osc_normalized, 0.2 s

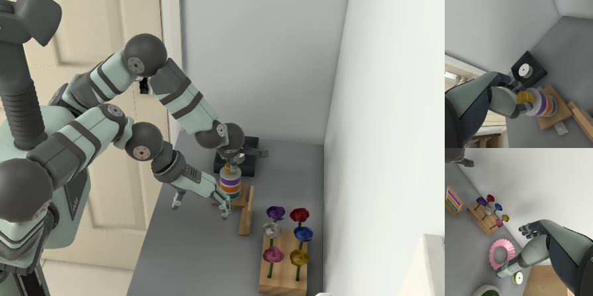R 411 -104 305, 0 0 -100, 100 0 0, 81, tips 13 -10 103, 18 89 104, 3 90 105, -11 90 102. L 469 232 116, 0 0 -100, 7 -100 0, 25, tips 15 -21 104, 21 -57 105, 5 -59 105, -8 -35 48. Base. Camera 483 -871 1112, -3 76 -65, 100 4 1

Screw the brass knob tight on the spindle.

[0.000, 0.000, 0.000, 0.000, 0.000, 0.000, -1.00, 0.000, 0.000, 0.000, 0.000, 0.000, 0.000, 0.000, 0.000, 0.000, 0.000, 0.000, 0.000, -0.004, -0.007, 0.006, -0.009, -0.005, -0.653, 0.73, -0.002, 0.014, 0.006, 0.001, -0.009, 0.007, 0.000, -0.009, 0.007, 0.000, 0.000, 0.000, 0.000, 0.000, 0.000]
